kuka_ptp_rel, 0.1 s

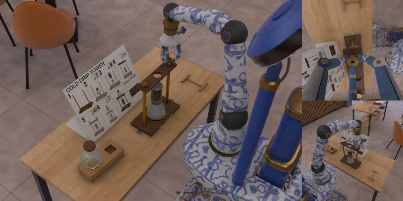R joints 50 15 35 95 -9 73 -153, 459 -158 314, 0 0 -100, -76 65 0, 23, tips 0 -20 146, 18 10 146, -16 10 146. Torso joints 472. Base. Camera -211 1041 1435, 38 -59 -71, -84 -55 1

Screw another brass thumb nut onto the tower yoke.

PTP_REL {A1 -0.03, A2 -0.05, A3 0.01, A4 0.29, A5 0.01, A6 -0.24, A7 0.08}
GRIP(7.7)
